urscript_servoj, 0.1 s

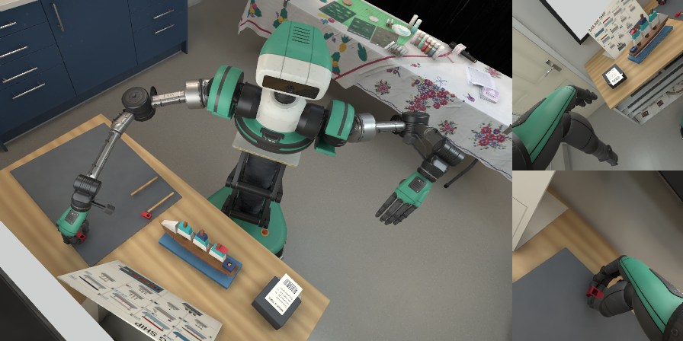R joints 58 69 -62 72 65 -42 24, 580 -523 22, 0 -1 -100, 96 -27 0, 12, tips 15 31 125, 23 59 126, 6 58 126, -10 40 63, -21 40 57. L joints 92 118 -50 120 124 -84 -18, 297 412 364, 0 0 -100, -87 49 0, 96, tips 15 12 123, 21 -106 124, 4 -106 125, -13 -107 122, -28 -104 102. Torso joints 245. Base. Camera 894 -8 1146, -59 -1 -81, -25 95 17
servoj([1.0195, 1.2000, -1.0887, 1.2523, 1.1365, -0.7395, 0.4230]) # right
rq_move(223) # right
set_thumb([0.015, 0.031, 0.125]) # right
set_index([0.023, 0.059, 0.126]) # right
set_middle([0.006, 0.058, 0.126]) # right
set_ring([-0.010, 0.040, 0.063]) # right
set_little([-0.021, 0.040, 0.057]) # right
servoj([1.6122, 2.0573, -0.8789, 2.0939, 2.1641, -1.4686, -0.3217]) # left
rq_move(0) # left
set_thumb([0.015, 0.012, 0.123]) # left
set_index([0.021, -0.106, 0.124]) # left
set_middle([0.004, -0.106, 0.125]) # left
set_ring([-0.013, -0.107, 0.122]) # left
set_little([-0.028, -0.104, 0.102]) # left
set_torso([0.245])
set_base([0.000, 0.000, 0.0000])

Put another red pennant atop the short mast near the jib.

servoj([1.0333, 1.2204, -1.0756, 1.2817, 1.1390, -0.7684, 0.4254]) # right
rq_move(254) # right
set_thumb([0.016, 0.048, 0.120]) # right
set_index([0.022, 0.051, 0.123]) # right
set_middle([0.006, 0.051, 0.123]) # right
set_ring([-0.010, 0.040, 0.061]) # right
set_little([-0.020, 0.040, 0.055]) # right
servoj([1.6132, 2.0589, -0.8797, 2.0939, 2.1651, -1.4689, -0.3231]) # left
set_base([0.000, 0.000, -0.0001])
